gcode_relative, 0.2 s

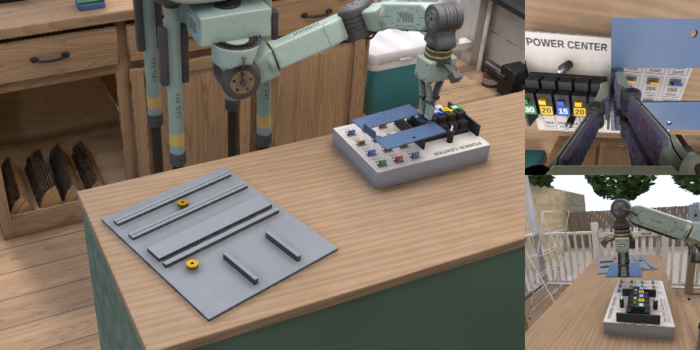R 626 350 1027, 0 -2 -100, 7 -100 2, 2. Base. Camera 2031 -745 2005, -75 34 -56, 41 91 2

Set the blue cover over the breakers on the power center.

G91 G1 X-16.2 Y44.6 Z-0.4 A-0.1 B0.0 C-1.0 S0.0
